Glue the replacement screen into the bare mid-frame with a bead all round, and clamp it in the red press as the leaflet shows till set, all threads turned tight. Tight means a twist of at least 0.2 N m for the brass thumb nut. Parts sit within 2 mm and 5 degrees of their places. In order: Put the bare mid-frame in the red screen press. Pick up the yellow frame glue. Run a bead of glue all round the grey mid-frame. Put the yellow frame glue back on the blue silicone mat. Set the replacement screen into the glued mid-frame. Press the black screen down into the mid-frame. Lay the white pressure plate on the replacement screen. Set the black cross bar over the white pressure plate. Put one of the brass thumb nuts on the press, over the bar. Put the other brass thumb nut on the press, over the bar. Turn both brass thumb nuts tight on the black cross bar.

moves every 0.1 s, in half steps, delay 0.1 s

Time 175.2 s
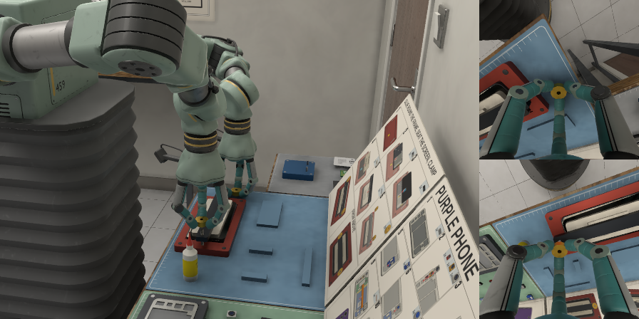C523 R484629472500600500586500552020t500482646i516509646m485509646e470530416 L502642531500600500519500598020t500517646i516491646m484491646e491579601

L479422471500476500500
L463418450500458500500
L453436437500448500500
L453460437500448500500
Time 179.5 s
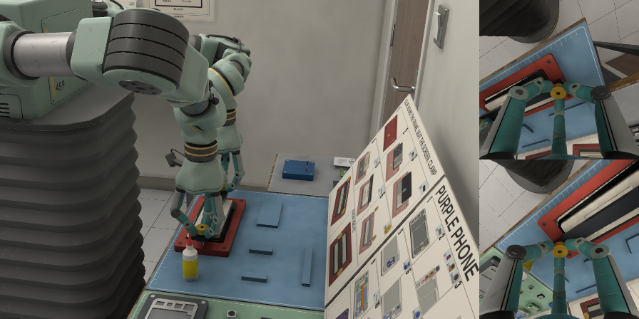C523 R484633472500600500599500514020t500482645i517509646m485509646e470537414 L493633520500600500523500597020t500516646i515490646m483491646e496576590

R496498500500652500500t501507497i490496495m505496497 L500498500500652500500
R496498500500654500500t501507497i489495495m506496497 L500498500500652500500t501494497i490508495m511504495
R497498499500654500500t501508497m507495497 L500498500500652500500
R497498499500654500500t501508497 L500498500500654500500
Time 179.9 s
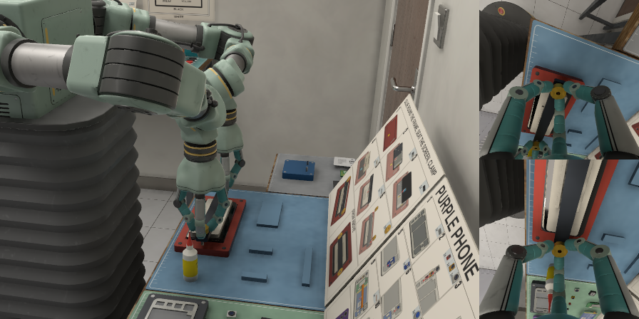C523 R484633472500600500581500442020t500482646i517509646m485508646e469543411 L494633520500600500585500553020t500516645i515490646m483491646e498568590

R497498499500654500500t501508497i488495495m506496497 L499498498500654500500
R498498501500654500500 L499498498500654500500
R498498501500654500500 L497498499500654500500
R498498501500654500500 L497498499500654500500
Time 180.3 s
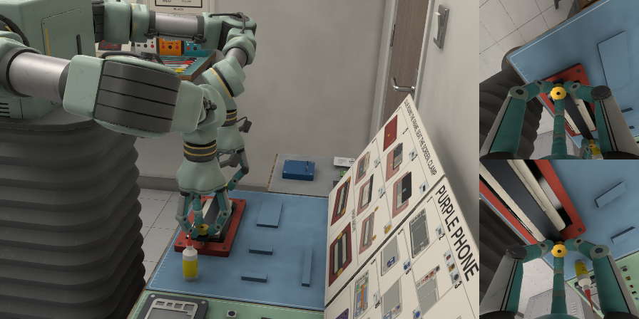C523 R484633472500600500517500401020t500482646i517508646m485508646e468550409 L494633520500600500598500478020t500517645i515490646m483491646e500560588

R497498499500654500500 L497498499500654500500
R497498499500652500500 L497498499500652500500
R497498499500652500500 L497498499500652500500i491508495m512503495
R498498501500652500500 L497498499500652500500
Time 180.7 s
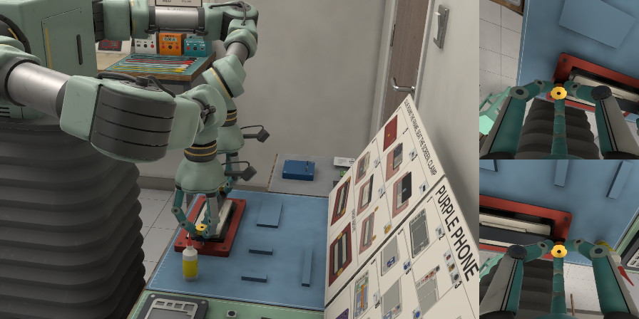C523 R484633473500600501442500418020t500482646i516509646m484508646e466557407 L494633519500600500554500416020t500517646i515490646m483491646e501553586

R498498501498654501500 L497498499500654500500
R498498501498654501500 L498498501499654498500
R497498499498654501500 L498498501500654500500e502450476
R497498499500654500500t501508496i490494495m508498497 L497498502500654500500
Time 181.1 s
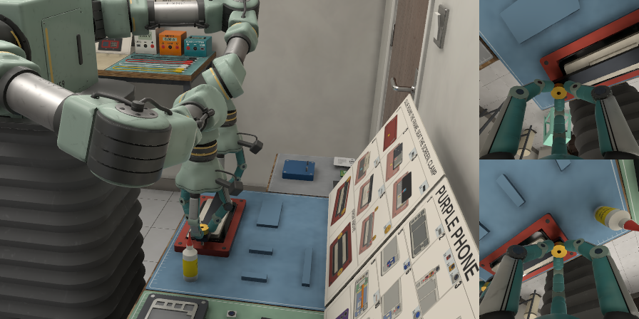C523 R484633473500600500402500482020t500482646i516509646m484508646e464564406 L493633519500600500480500402020t500517646i515491646m483491646e501546583

R497498499500654500500 L498498501500654500500
R497498499500652500500e484562504 L498498501500654500500
R497498499500652500500 L498498501500654500500
R497498499500652500500 L497496502500652500500
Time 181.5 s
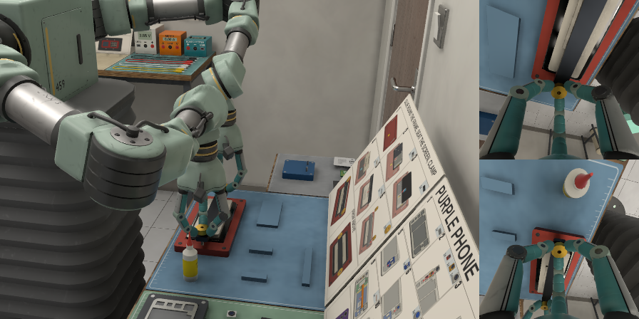C523 R485633473500600500418500557020t500482646i516509646m484508646e462572406 L493633520500600500417500445020t500518646i516492646m484492645e501539580

R497498499500654500500e489544509 L497496502500652500500
R497498499500654500500e494524506 L497498502500652500500
R497498499498654501500m509496496 L498498501500654500500e498478485
R497498499500652500500 L498498501500654500500
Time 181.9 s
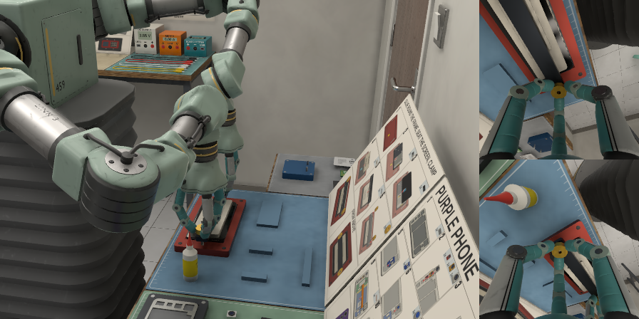C523 R485633472500600500481500598020t500483645i516509646m484509646e460579407 L493633520500600500402500519020t500518646i516492646m484491645e501534576

R497498499500630500500 L498496501500630500500e499490489
R497498499500588500500 L498496501500588500500
hold
Rt501504498i493495496m504498498 L498498501500520500500
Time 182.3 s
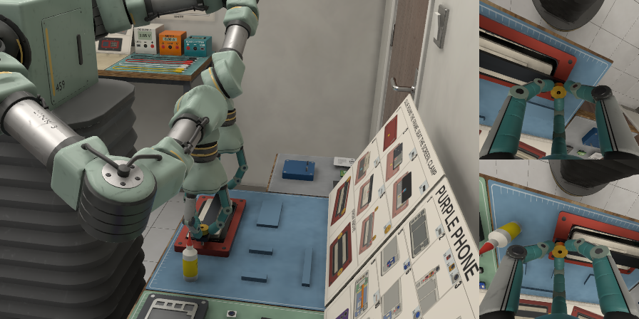C523 R484633472500600500549500587020t500483645i516509646m485509646e459584408 L493633520500600500437500578020t500518646i516492646m485491645e501531575

hold
Ri492495496 Li489505495m509503496
hold
hold
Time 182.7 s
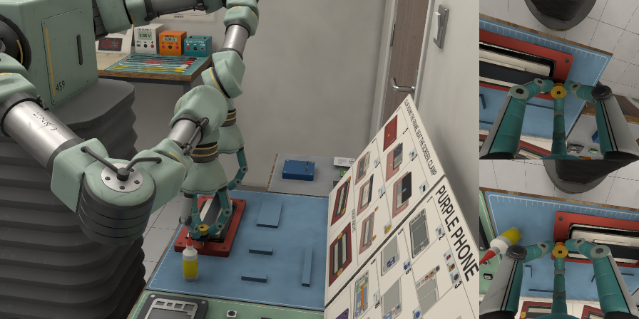C523 R484633472500600500555500583021t500483645i517509646m484510646e459585408 L493633520500600500444500583020t500518646i516491646m485491645e501531575

R498498501500482500500t500502499i496498498m502498499 L498498501500480500500t500496499i495503498m505502498
R498498501500458500500t500499500i500499500m501500500 L498498501500456500500t500501500i500501500m501500500
R498498501500418500500t500499500i501501500m499501500 L498498501500418500500t500502500i501499500m499499500
R497498499500384500500t500497500i503501500m498502500 L498498501500384500500t500503500i502498500m497499500
R497498499500360500500t500497500i503501500m497502500 L497498502500360500500t500503500i502498500m497499500
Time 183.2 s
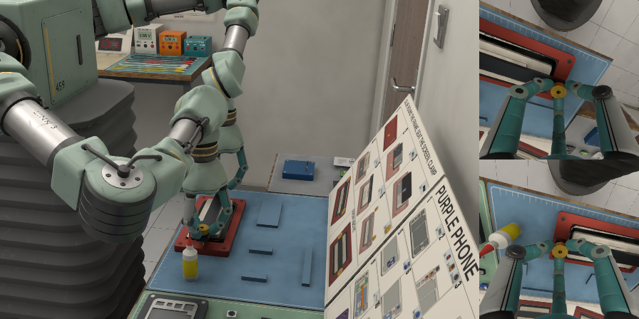C523 R485633472500600500542500591023t500482646i518511646m483509646e459583408 L493633520500600500431500573023t500519646i518492647m484490646e501532576

R497496499500348500500 L498498501500348500500
R498496501500344500500m498501500 L498498501500344500500
R497496502500342500500t500498501 L497498499500342500500t500501500i501499500m498499500
R497498502500342500500t500498501m499501500 L497498499500342500500t500501500i501498499
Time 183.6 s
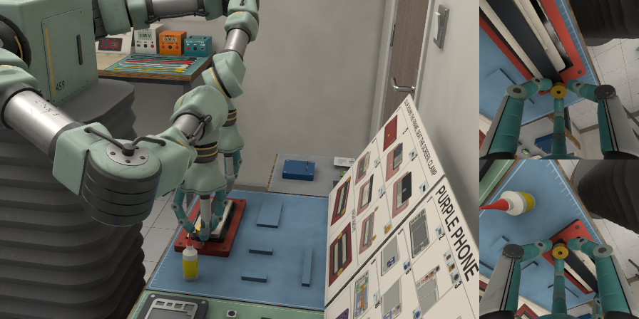C523 R484633472500600500470500596029t500479646i520512646m481511646e461575406 L493633520500600500400500509028t500522646i520490647m481489646e501537579

R497498502500342500500t500498501 L497498499500340500500i501498500m498499501
R498498501500342500500m499500500 L497498499500340500500t500501500
R498496501500342500500t500499500 L498498501500340500500
R498496501500340500500 L498498501502342499500
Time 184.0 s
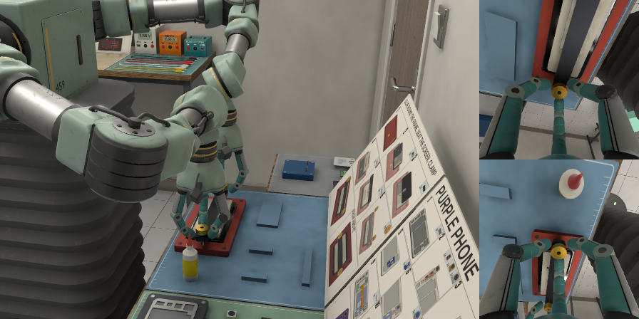C523 R484633472500600500411500545031t500477647i520512646m480512647e464567406 L493633520499600500425499434032t500523646i521488646m479488647e501544583

R498496501500340500500 L498498501502342499500
R498498501500340500500 L498498501502342499500
R498498501502342499500 L498498501500340500500
R497498499500342500500 L498498501499340498500
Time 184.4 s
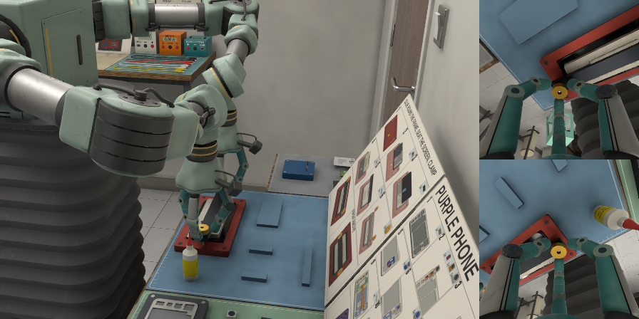C523 R484633472500600499406500466032t500476647i520512646m479512647e466559407 L493633520499600500496500400032t500524646i521488647m479488647e501551585

R497496499500342500500 L498498501499340498500
R497496499500340500500 L497498499502342499500
R498496501500340500500 L497498499500342500500
R498498501500342500500e512450521 L497498499500342500500
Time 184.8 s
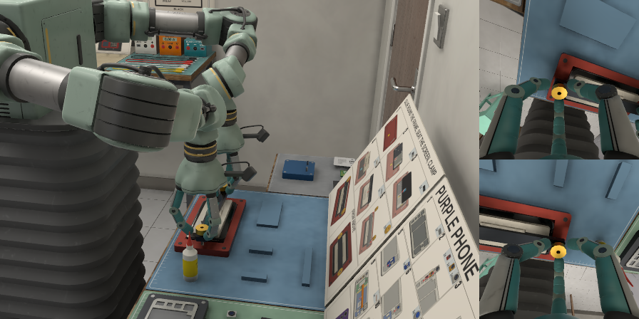C523 R484633472500600500460500408032t500476647i520512646m479512647e467552408 L494633520500600500570500428032t500524646i521488647m479488647e500558588

R498498501500342500500 L498498501500340500500
R498498501500342500500i501501500 L498498501500340500500
R497496499500342500500 L498498501500340500500
R497496499500340500500 L498498501502342499500
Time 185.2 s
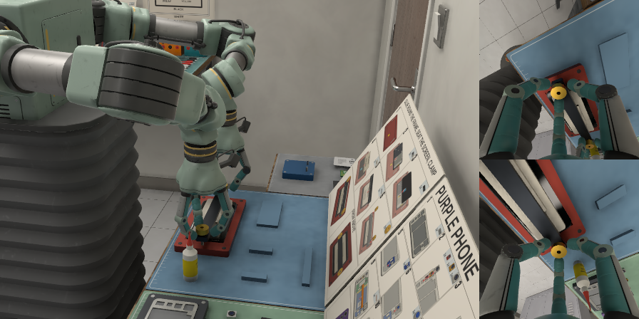C523 R484633472500600500539500408032t500476647i521512646m479512647e469544411 L494633520500600500600500501032t500524646i521488647m479488647e498567589

R497496499500340500500 L496498500502342499500
R498498501500340500500 L497498499502342499500
R498498501500342500500 L497498499500340500500
R498498501500342500500 L497498499499340498500
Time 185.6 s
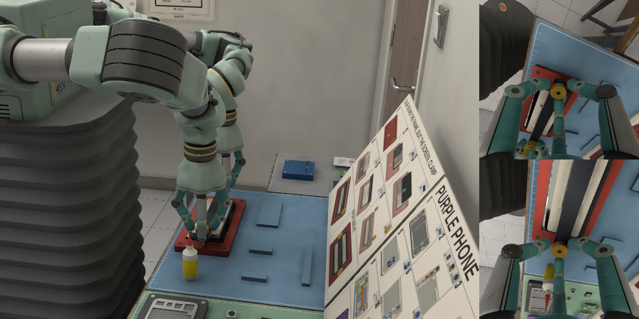C523 R484633472500600500594500465032t500476647i521512646m479512647e470538414 L493633520500600500568500573032t500524646i521488647m479488647e497575590

R497498499500348500500 L498498501500348500500
R497498499498386501500 L498498501500386500500
R497498499500430500500 L498498501500430500500
hold
